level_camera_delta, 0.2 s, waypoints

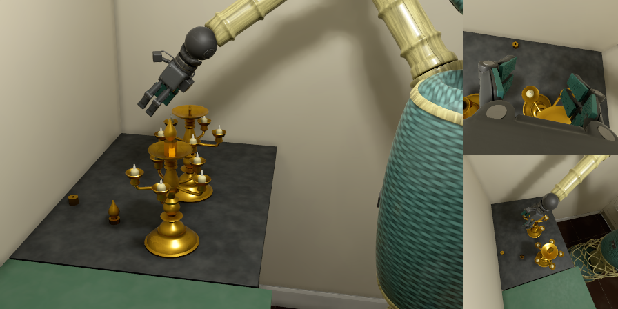R -203 471 1367, -58 79 19, 32 0 95, 89. Camera 772, 1 42 91, 100 -3 0

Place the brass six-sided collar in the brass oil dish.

R447523488500495502492
